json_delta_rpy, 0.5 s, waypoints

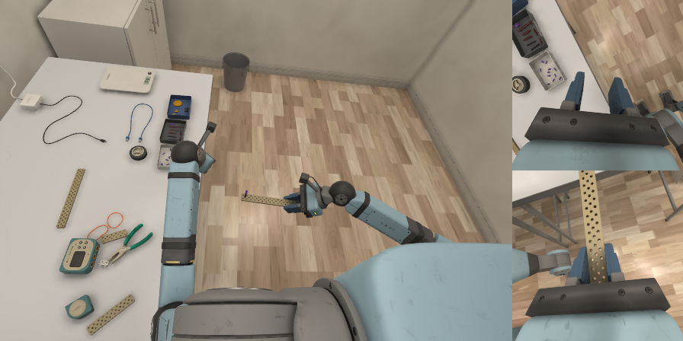R 446 85 125, 7 77 -63, 100 -9 0, 24. L 580 372 166, 55 -20 -81, -57 -80 -20, 41. Camera 61 308 871, 56 -13 -82, -2 -99 14

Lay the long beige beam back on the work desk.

{"right": {"position": {"x": 0.0, "y": -0.1, "z": 0.0}, "grip": 0.01}, "left": {"position": {"x": -54.4, "y": -67.9, "z": 28.9}, "rotation": {"roll": 5.3, "pitch": 12.9, "yaw": -29.9}}}
